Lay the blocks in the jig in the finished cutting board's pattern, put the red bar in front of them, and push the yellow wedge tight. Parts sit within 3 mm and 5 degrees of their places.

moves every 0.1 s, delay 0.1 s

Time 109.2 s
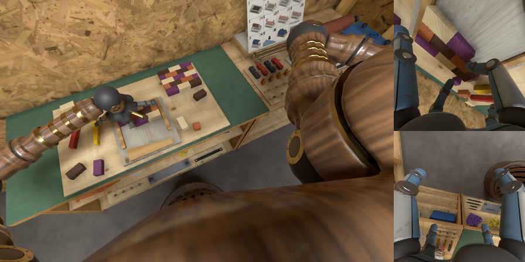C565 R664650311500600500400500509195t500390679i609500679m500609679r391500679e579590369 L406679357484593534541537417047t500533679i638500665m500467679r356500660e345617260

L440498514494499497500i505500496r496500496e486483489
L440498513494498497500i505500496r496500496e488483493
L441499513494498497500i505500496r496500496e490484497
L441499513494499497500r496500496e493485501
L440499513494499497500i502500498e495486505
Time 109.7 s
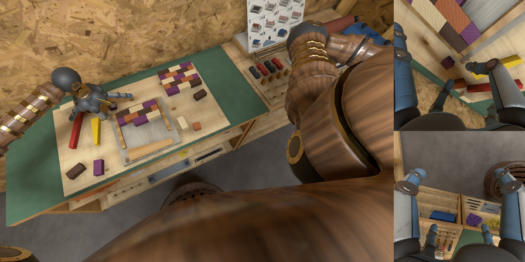C565 R664650311500600500400500509195t500390679i609500679m500609679r391500679e579590369 L374678364490597522545524414047t500534679i644500659m500467679r357500660e338607254

L440499513494498497500i502500498e497486509
L441500513494498497500e499486514
L441499513495499497500i503500497e501486520
L441500513495499498500e503485524
L443501513494498498500
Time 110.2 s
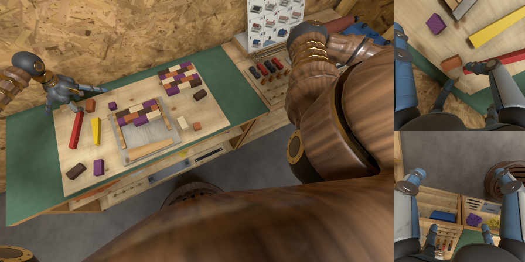C565 R664650311500600500400500509195t500390679i609500679m500609679r391500679e579590369 L342679371496599510548510413047t500534679i643500660m500467679r357500660e336599259

L448505512495498498500i504500496
L455511510496499499500
L463518507497499500500
L476527504498499500500
L488528501
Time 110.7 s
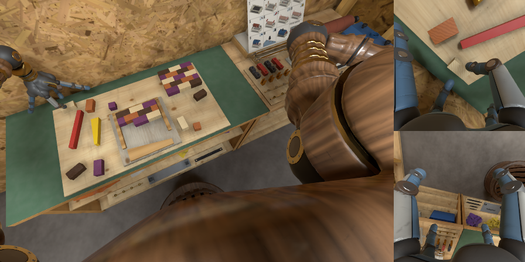C565 R664650311500600500400500509195t500390679i609500679m500609679r391500679e580590369 L317685377501600501550500413047t500534679i643500660m500467679r357500660e342595275

L496517500
L499505499500500502500
hold
hold
hold
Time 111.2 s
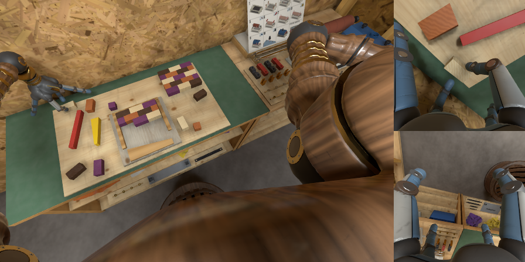C565 R664650311500600500400500509195t500390679i609500679m500609679r391500679e580590369 L315691377500600500550500414047t500534679i643500660m500467679r357500660e346598280

hold
hold
L501499498
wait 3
L502502500
L504506500
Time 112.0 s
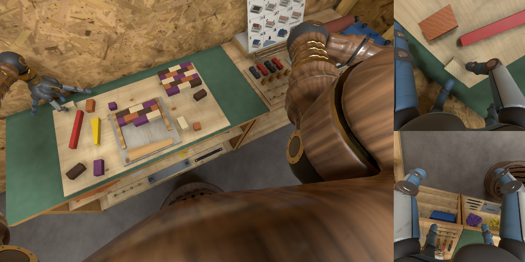C565 R664650311500600500400500509195t500390679i609500679m500609679r391500679e580590369 L316691377500600500550500414047t500534679i643500660m500467679r357500660e346598279

L503511500500499500500e507502509
L501513499
L500509499
L500504498
hold
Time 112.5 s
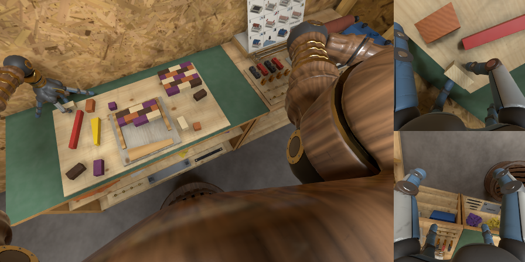C565 R664650311500600500400500509195t500390679i609500679m500609679r391500679e580590369 L317696378500600500551500414047t500534679i643500660m500467679r357500660e348599281

hold
hold
L500501498t500495500i503500498m500505500r497500497
Lt500489500m500511500
Lt500488500m500512500
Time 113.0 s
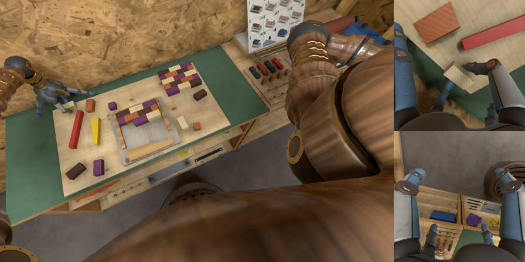C565 R664650311500600500400500509195t500390679i609500679m500609679r391500679e580590369 L317697378500600500551500414042t500531679i645500659m500469679r357500661e348600281

Lt500491500
Lt500498498i499500501m500506497r497500497
Lt500493495i493500506m500512492r501500500
L500501499t500489492m500518488r504500503
L500496499i492500506m500516491r506500505
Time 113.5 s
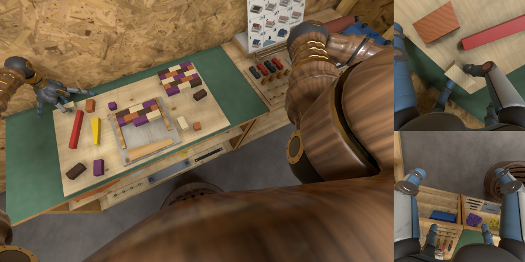C565 R664650311500600500400500509195t500390679i609500679m500609679r391500679e580590369 L317697378500600500551500414031t500526679i642500661m500475679r361500664e348600281

L500479498t500487494i492500506m501517492r505500504
L503462497i492500506r504500502
L516459491500501499500i492500505r503500502e484485484
L530464485t500488494i492500505m500518491r502500502e483489478
L542475480500501500500i492500505r506500503e485498475
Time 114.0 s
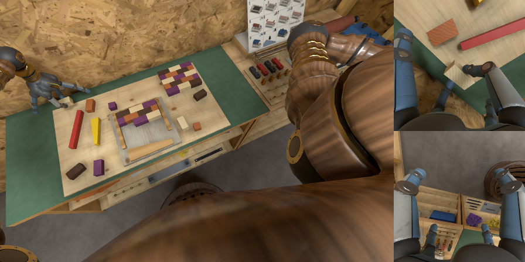C565 R664650311500600500400500509195t500390679i609500679m500609679r391500679e580590369 L322683375500600500550500414030t500524678i630500670m500474679r369500670e343596275

L551487476500502500500i492500505r503500502e489505476
L556496474499502499500i492500504r500500499e494510479
L556498474499502498500e497511483
L557500474e499512486
L557500474499502499500i496500501r495500497e501513489
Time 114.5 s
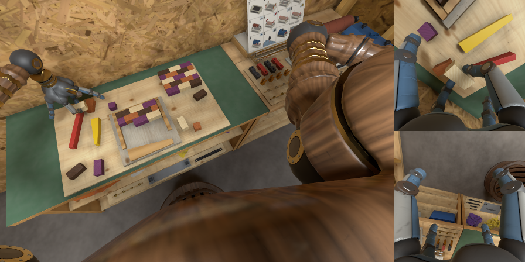C565 R664650311500600500400500509195t500390679i609500679m500609679r391500679e579590369 L350678363500600501548501412030t500524678i619500676m500474679r376500674e336598260

L557500474e502512493
L557500474499502499500e503511495
L557500474e505512498
L557500474499502499500e506512501
L557502474e507513504
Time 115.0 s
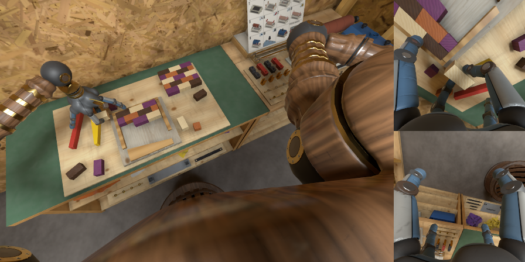C565 R664650311500600500400500509195t500390679i609500679m500609679r391500679e579590369 L380678350499600501545501411030t500524678i615500677m500474679r372500672e337604255

L556503474500502499500e509514506
L548506478e510514506
L537512482499501499500e510514506
L522512489
L508506495
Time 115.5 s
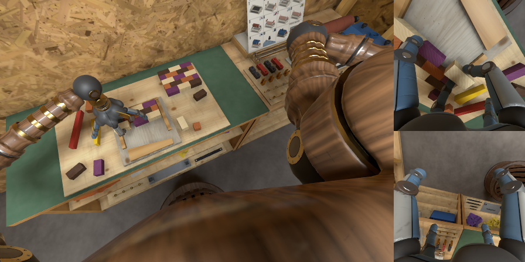C565 R664650311500600500400500509195t500390679i609500679m500609679r391500679e579590369 L406682339500600500543500410030t500524678i615500677m500474679r372500672e341611257

hold
hold
hold
hold
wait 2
L499500499
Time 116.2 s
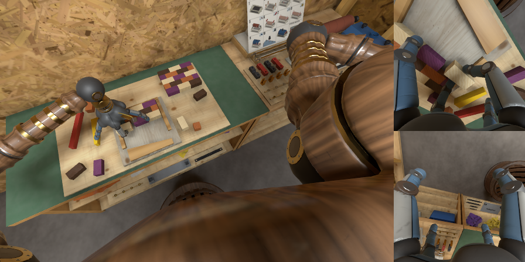C565 R664650311500600500400500509195t500390679i609500679m500609679r391500679e579590369 L406682339500600500543500410030t500524678i615500677m500474679r372500672e342612257

hold
L499499499
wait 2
L501507500503500501500t500490495m499516493
L502514501506499502500t500492496m499513494
L502514501t500493496m499511495
L503510501t500494497m500509496
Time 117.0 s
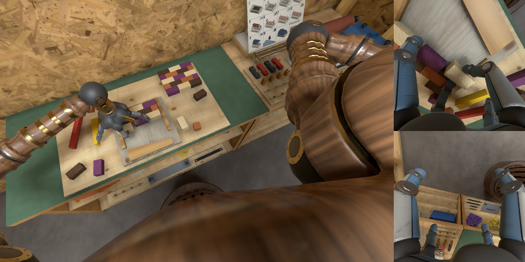C565 R664650311500600500400500509195t500390679i609500679m500609679r391500679e579590369 L407686339498600504544505410031t500525679i615500677m499474679r372500671e342614256

L502509500t500495497i501500500m500508496r499500499
L500509499t500495498i503500499m501507497r498500499
L499508498i504500498r497500498
L499507498t500495498i505500498r495500496
L499505498t500496498i506500497m499506497r496500497
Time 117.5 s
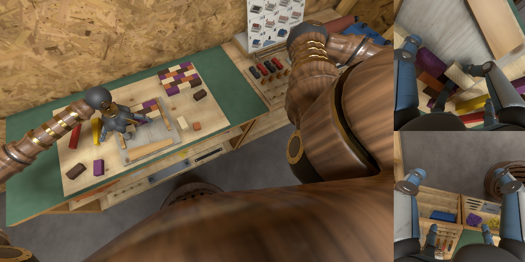C565 R664650311500600500400500509195t500390679i609500679m500609679r391500679e579590369 L408692340498600505544505410031t500525679i618500675m500474679r370500670e344617255

Li506500497
Li505500498r501500500
Li504500498m498506498r501500501
L500500498t500498499i501500499m499505498
L500499497501501501500t500499500i499500500m500502500r499500500
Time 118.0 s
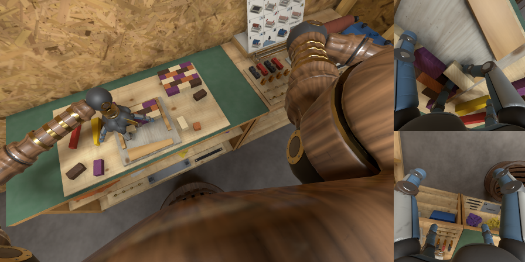C565 R664650311500600500400500509195t500390679i609500679m500609679r391500679e579590369 L408692340498600505544505410032t500525678i626500672m500473679r368500669e344618255

L501497497502501501500t500501500i498500501m501500500
L502496496504500502500t500501500m500499500r499500499e497497498
L501496496508500504500t500502500m500498499r498500498
L501495495512500506500t500502499m500498499r498500499
L500495496516500507500t500506500i504500498m500494500
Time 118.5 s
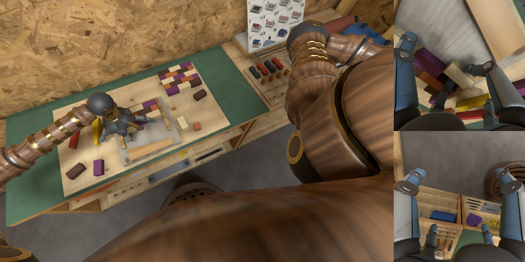C565 R664650311500600500400500509195t500390679i609500679m500609679r391500679e579590369 L408691339493599514542515411036t500527679i624500673m500471679r371500671e343617253

L498495502515500506500t500506500i512500492m500495500r488500491
L495497509512500505500i515500490
L491500516509500505500i514500490r489500491
L489502518508500504500t500501500i510500493r494500495e500499502
L491502513506500502500i507500495r495500496
